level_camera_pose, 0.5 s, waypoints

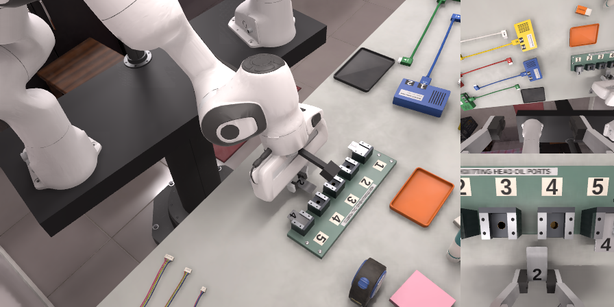R 53 747 530, 19 97 -17, -66 0 -75, 21. L 369 441 714, 0 100 0, -75 0 -66, 80. Camera 1578, -9 77 63, 99 11 0
R513687382519597483434500425021 L592610428500600500425500434080

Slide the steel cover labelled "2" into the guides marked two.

R528687397519597483434500425000
